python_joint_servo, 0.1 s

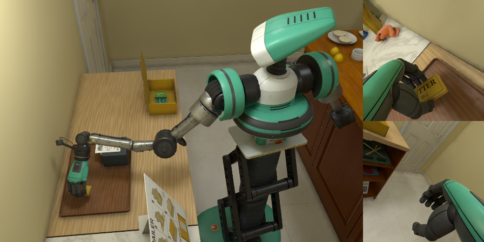R joints -16 33 22 121 64 -66 -30, 411 -319 1023, 22 13 -97, 84 48 26, 42, tips 15 19 124, 21 75 126, 4 75 126, -13 75 122, -27 77 110. L joints -1 43 64 59 -17 -92 80, 54 813 950, 0 0 -100, 87 -50 0, 36, tips 15 -21 124, 21 -73 125, 4 -73 125, -13 -72 121, -27 -69 109. Torso joints 398. Base. Camera -939 700 2126, 71 -24 -66, -32 -95 0
right.servo_j([-0.271, 0.575, 0.392, 2.111, 1.123, -1.144, -0.530])
right.gripper.move(0.042)
right.move_thumb(0.015, 0.019, 0.124)
right.move_index(0.021, 0.075, 0.126)
right.move_middle(0.004, 0.075, 0.126)
right.move_ring(-0.013, 0.075, 0.122)
right.move_little(-0.027, 0.077, 0.110)
left.servo_j([-0.025, 0.752, 1.117, 1.030, -0.298, -1.600, 1.388])
left.gripper.move(0.036)
left.move_thumb(0.015, -0.021, 0.124)
left.move_index(0.021, -0.073, 0.125)
left.move_middle(0.004, -0.073, 0.125)
left.move_ring(-0.013, -0.072, 0.121)
left.move_little(-0.027, -0.069, 0.109)
torso.move(0.398)
base.move(0.000, 0.000, 0.000)

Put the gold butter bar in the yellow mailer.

right.servo_j([-0.271, 0.575, 0.394, 2.108, 1.126, -1.144, -0.533])
right.gripper.move(0.041)
right.move_thumb(0.015, 0.018, 0.124)
right.move_little(-0.028, 0.077, 0.110)
left.servo_j([-0.049, 0.681, 1.105, 1.182, -0.308, -1.641, 1.382])
left.gripper.move(0.021)
left.move_thumb(0.016, -0.049, 0.116)
left.move_index(0.021, -0.056, 0.121)
left.move_middle(0.004, -0.065, 0.123)
left.move_ring(-0.012, -0.068, 0.121)
left.move_little(-0.027, -0.070, 0.109)
